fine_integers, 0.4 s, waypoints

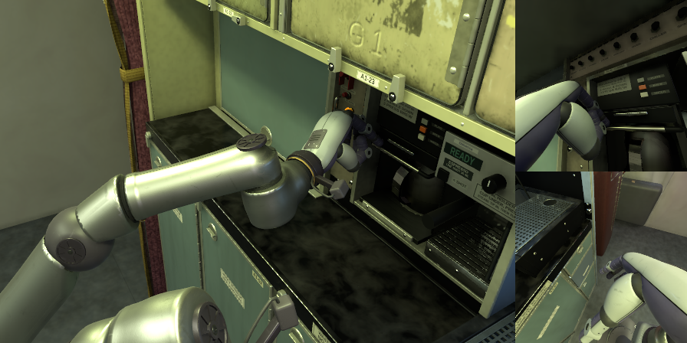R 339 -247 53, 45 29 -84, -5 -94 -35, 106, tips 16 -12 136, 28 115 137, 6 116 138, -18 116 134. L 749 26 186, 90 -12 -41, -42 -45 -79, 0, tips 23 -49 88, 22 -52 137, 5 -37 99, -11 -30 88. Camera 133 -429 586, 52 67 -53, 79 -61 2
33947,-24739,5343,-27267,1838,-6401,10560,1639,-1215,13572,2838,11470,13733,550,11575,13786,-1762,11578,13387,74876,2563,18596,-19120,12764,-13420,0,2343,-4859,8822,2247,-5221,13708,550,-3668,9919,-1086,-3036,8823

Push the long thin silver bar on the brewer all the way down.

33945,-24746,5347,-27262,1839,-6402,10560,1639,-1213,13573,2838,11469,13733,550,11575,13786,-1762,11577,13388,74887,2586,16800,-19116,12761,-13432,0,2288,-4836,8827,2272,-5321,13709,550,-3634,9897,-1103,-3029,8805
